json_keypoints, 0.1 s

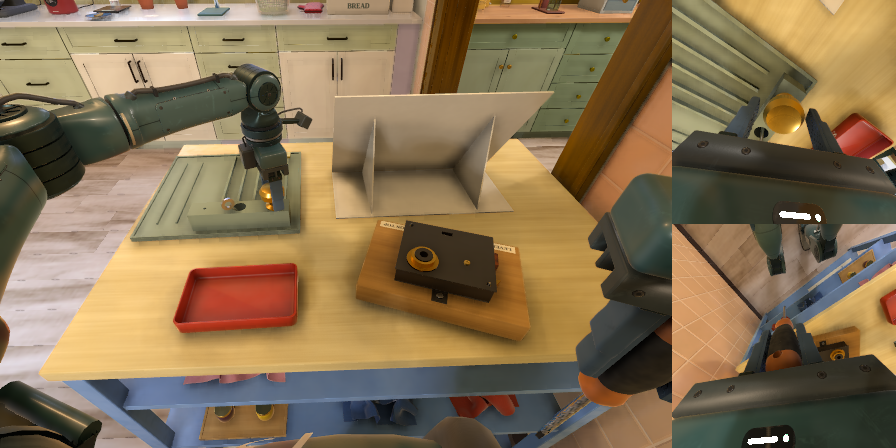R 259 -120 266, -1 -1 -100, 4 100 -1, 33. L 560 323 81, 1 1 -100, -71 -70 -1, 65. Base. Head 19 42. Camera 108 28 471, 70 25 -67, 33 -94 0
{"right": {"points": [260.1, -119.8, 386.2, 257.8, -147.0, 266.3, 259.7, -93.9, 266.0]}, "left": {"points": [559.2, 322.0, 201.0, 529.5, 293.3, 80.5, 590.1, 353.2, 81.5]}, "base": [0.0, 0.0, 0.000], "head": [0.340, 0.733]}

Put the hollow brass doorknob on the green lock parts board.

{"right": {"points": [260.0, -119.7, 386.5, 258.3, -130.4, 266.6, 259.0, -110.4, 266.5]}, "left": {"points": [559.0, 322.1, 201.1, 528.4, 292.3, 80.6, 591.0, 354.3, 81.6]}, "base": [-0.1, 0.1, 0.000], "head": [0.338, 0.732]}
